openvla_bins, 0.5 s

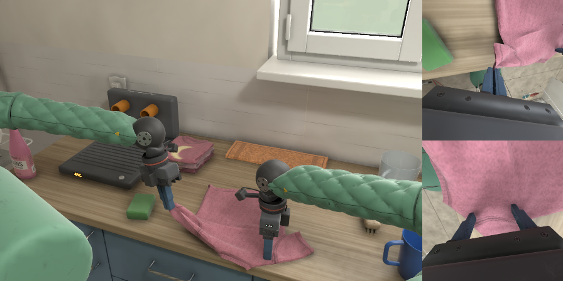R 155 273 1032, 2 88 47, 25 -46 85, 79. L -115 174 1060, 22 92 31, 74 5 -67, 3. Camera 744, -2 -88 -47

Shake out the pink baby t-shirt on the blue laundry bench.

128 128 128 128 128 128 182 158 101 135 128 128 128 11
